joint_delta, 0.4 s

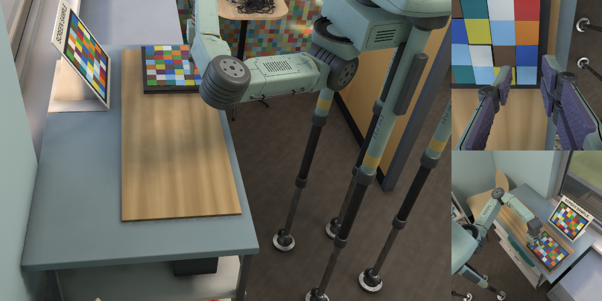R joints -21 98 75 126 74 98 -5, 500 -252 73, 0 1 -100, -98 21 0, 34. Torso joints 583. Base. Camera 943 936 879, -32 -68 -66, -93 35 9

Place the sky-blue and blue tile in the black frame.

R550564493417454495520550
